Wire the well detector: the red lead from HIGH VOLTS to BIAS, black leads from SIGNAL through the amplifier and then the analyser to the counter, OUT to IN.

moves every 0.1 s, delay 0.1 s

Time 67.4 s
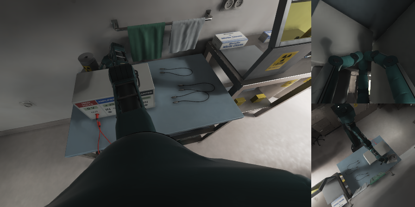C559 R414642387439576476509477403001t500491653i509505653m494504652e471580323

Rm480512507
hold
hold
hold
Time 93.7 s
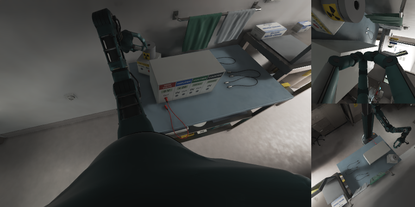C559 R485597396572552547564424486002t500491653i508505652m492505653e472594317

hold
hold
hold
hold
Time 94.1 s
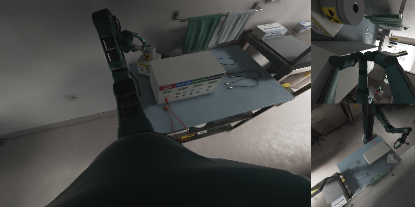C559 R485596396572551547564424485002t500491653i508505652m492505653e472595319

hold
hold
hold
hold
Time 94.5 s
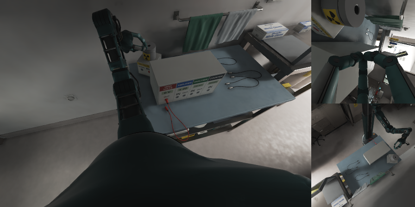C559 R485597396572551547564424485002t500491653i508505652m492505653e472595318

R500501501
R500502501e501498498
Re501496497
Re501495496
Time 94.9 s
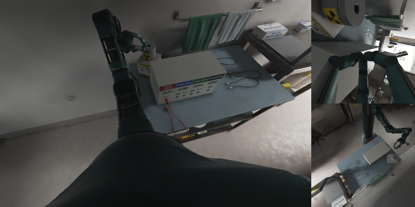C559 R485599396572551547564424485002t500491653i508505652m492505653e473596317

Re502495495
Re502493495
Re502493495
Re502492495
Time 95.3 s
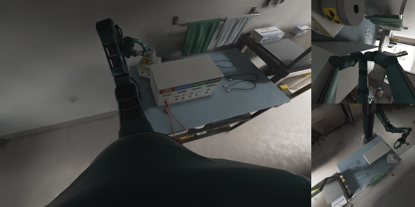C559 R485607396572551547564424485002t500491653i508505652m492505653e473601315

Re502491494
Re502491495
Re502492495
Re501493496
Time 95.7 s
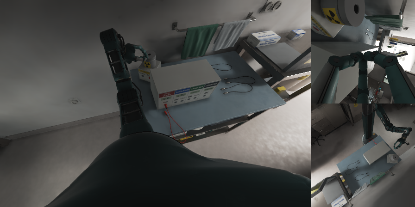C559 R485615396572551547564424485002t500491653i508505652m492505653e474605313

Re501494497
R500499500
hold
hold
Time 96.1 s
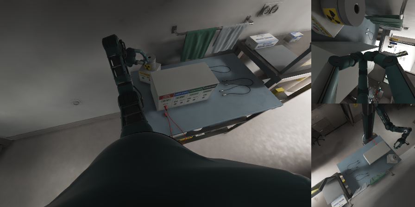C559 R485619396572551547564424485002t500491653i508505652m492505653e474607312

hold
hold
R492514503497500502500
R484529504493499504500
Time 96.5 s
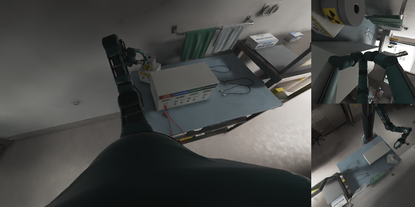C559 R483621396571553546565425487002t500491653i508505652m492505653e474606312

R479534500489498504500
R479533494485498503500
R485533487483498501500
R493534481483497498500
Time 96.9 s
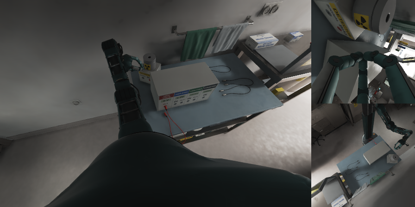C559 R475636393568564535567426504002t500491653i508505652m492505653e471601314

R503536480486496494500
R512536481490495491500
R517531484495495490500
R518524488499496491500
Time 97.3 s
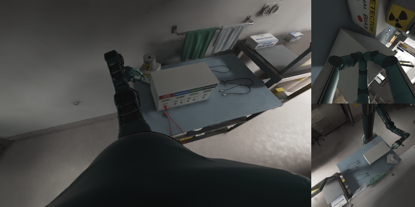C559 R479651385574560530557420520002t500491653i508505652m492505653e472608310

R516517492501497492500
R513511494501498494500
R507506497
R503502499500499499500
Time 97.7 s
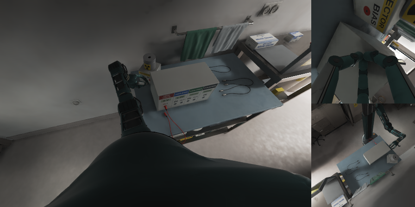C559 R485657383578553533549415521002t500491653i508505652m492505653e474614306

hold
hold
R504499502
R509499503
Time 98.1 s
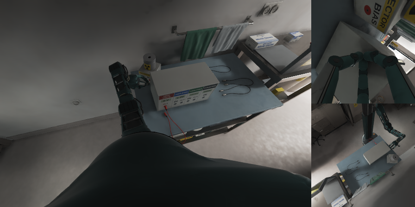C559 R486657383578553534548415521002t500491653i508505652m492505653e474615306

R511500503
R511500503
R511500503
R514500504i499499500
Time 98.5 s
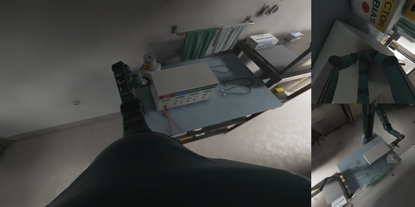C559 R490657384577553534549415522000t500491653i508505652m494504652e477615307

Ri498499501m498501502
R514500503m496502502
Ri498499502m495503503
Rm494504504
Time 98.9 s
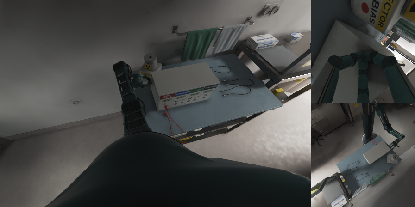C559 R490657385577553535549415522000t500491653i506504652m494504652e478616307

R515500503i500500502m493504505
R518501503
R520501504
R523501505
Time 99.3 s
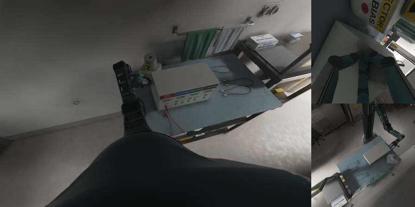C559 R491656385577554535549416522000t500490653i506503653m494504652e479616307

R524501505i502501499m498501500
R525501505501503499500i503502498m497502500
Ri505503498m496503501
Ri505503501m494504504
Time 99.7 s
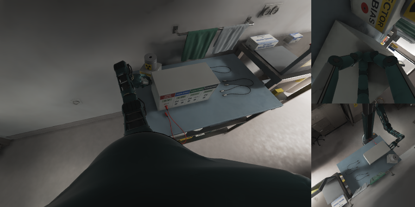C559 R492657385577553535549415522000t500491653i507504649m495503649e479616307

Ri504503504
Ri498499502m495503505
R523500506
R525501506
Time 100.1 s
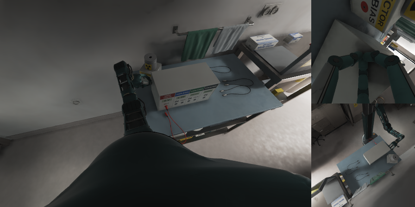C559 R492656385577553535549415522000t500490653i507504649m496503650e480616307

hold
R525501506
hold
hold
R526501506
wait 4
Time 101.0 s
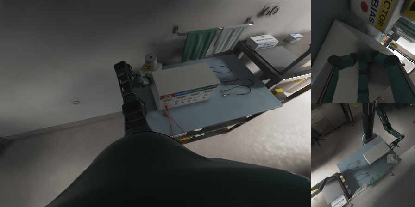C559 R492656385577553535549415522000t500490653i507504650m496503650e480616307

hold
R525500508
R524499510
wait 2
R522499507i500500503m496502504
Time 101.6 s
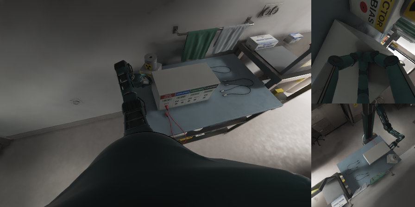C559 R492656386577553534549415522000t500490653i507504650m496502650e480615308

Ri497498502m494503505
Ri494496500
Ri493496500m492505506
R520499504i493496500m490506506
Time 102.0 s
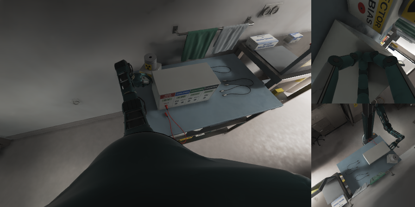C559 R493656386577553535549415522000t500490653i506504651m495503651e480614308

R521499505
R521500505i495497501m495503503
Ri497499500m497502501
Ri499500500m498501501
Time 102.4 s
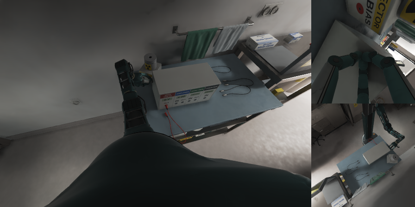C559 R493656387577553535549415521000t500490654i505503653m494503652e480613309

Ri502501499
Ri504502499
R518500503i505503499m497502502
R517499506i505503500m495503504
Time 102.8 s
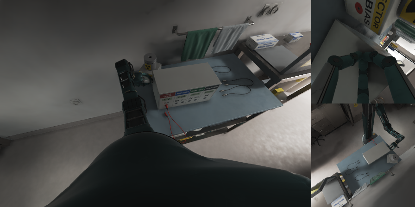C559 R493656387577553535549415521000t500490653i507504651m495503651e479613309

R517498507i504503503m492504506
Ri501501504m491505506
Ri495497501m488507507
Ri492495500m485509507
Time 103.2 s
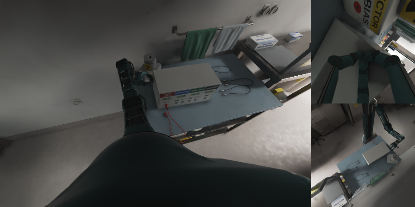C559 R494656389577553534549415521000t500490653i508505651m496502651e479612310

hold
R517500504
R518500505
R519499505
